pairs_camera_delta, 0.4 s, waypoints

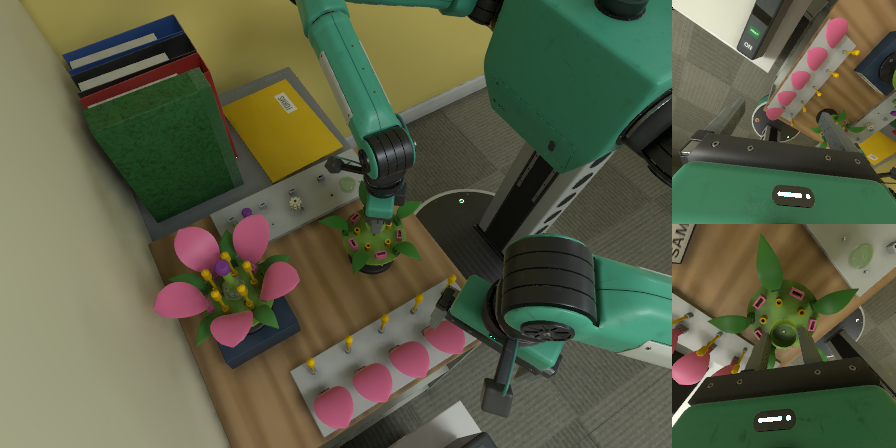R 84 -13 873, 1 49 87, 13 -87 48, 41. L 184 156 552, 1 49 87, -82 -50 29, 110. Base. Camera 1716, -1 -50 -87

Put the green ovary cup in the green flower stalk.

R: position x=+0 y=+7 z=+11 grip=-10 | L: position x=+0 y=+0 z=+0 | base forward=+0 left=+0 turn_left=+0.0
